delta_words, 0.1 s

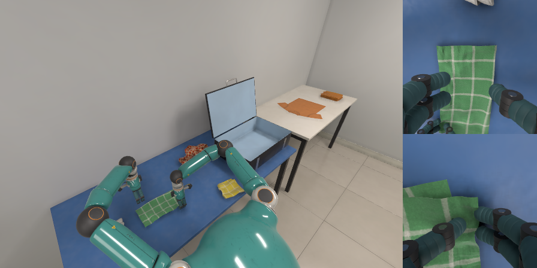R -141 995 725, 0 100 1, 53 1 -85, 8, tips 0 -12 145, 12 13 146, -12 14 146. L -347 838 658, 0 100 1, -59 -1 81, 40, tips 0 29 146, 12 -28 146, -12 -28 147. Base. Camera 1011, -1 56 83, 100 1 0

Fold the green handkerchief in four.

R left 1 down 1 away 3 tipaway 0 close 7t500503500i500495500m500497500 L right 0 open 1t500500500i500500500m500500500 B500500500
